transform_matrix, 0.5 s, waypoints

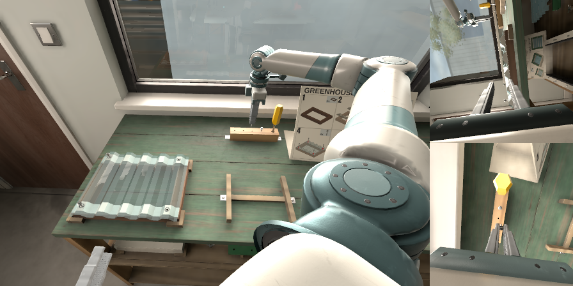R 479 -659 120, 0 0 -100, -68 74 0, 11. L 440 28 68, 67 -74 1, 0 0 -100, 40. Base. Head -45 44. Camera 111 -61 643, 51 -51 -70, -71 -71 0
right matrix: -0.737 -0.676 0.003 0.479 -0.676 0.737 -0.002 -0.659 -0.001 -0.004 -1.000 0.120; gripper: 0.011
left matrix: -0.738 0.004 0.674 0.440 -0.674 -0.004 -0.738 0.028 0.000 -1.000 0.005 0.068; gripper: 0.040
base: 0.000 0.000 0.000
head: -0.786 0.768

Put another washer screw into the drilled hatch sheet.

right matrix: -0.737 -0.676 -0.008 0.461 -0.676 0.737 0.004 -0.458 0.003 0.008 -1.000 0.137; gripper: 0.000
left matrix: -0.738 0.004 0.675 0.440 -0.675 -0.005 -0.738 0.028 0.000 -1.000 0.006 0.068
